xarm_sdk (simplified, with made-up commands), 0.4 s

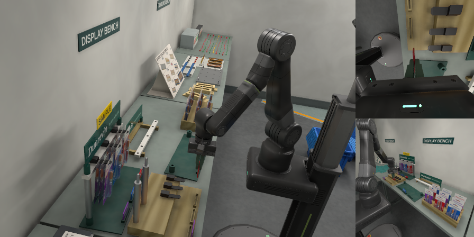R 392 211 118, 0 1 -100, 100 10 0, 3. Base. Camera 333 1250 880, 14 -87 -47, -97 -21 10
arm.set_servo_cartesian([391.9, 210.8, 117.8, -180.0, -0.4, 95.7])
arm.set_gripper_position(21)
base.move(0.0, 0.0, 0.0)

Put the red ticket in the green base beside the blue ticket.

arm.set_servo_cartesian([390.1, 111.8, 127.0, -179.9, 0.3, 93.3])
arm.set_gripper_position(0)
base.move(-0.1, -0.1, 0.0)
